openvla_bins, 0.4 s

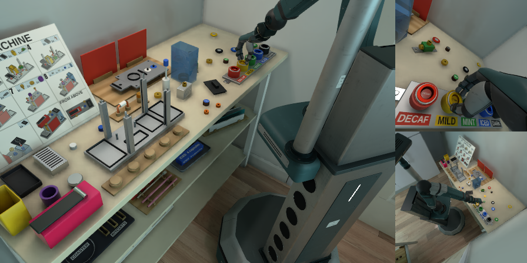R 193 -303 1225, -7 75 66, -48 -61 64, 27, tips 15 26 124, 24 67 125, 6 68 125. Base. Camera 1471, 7 -74 -66

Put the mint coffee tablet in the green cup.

106 102 136 128 125 126 100 128 127 128 128 129 128 128 129 128 128 128 128
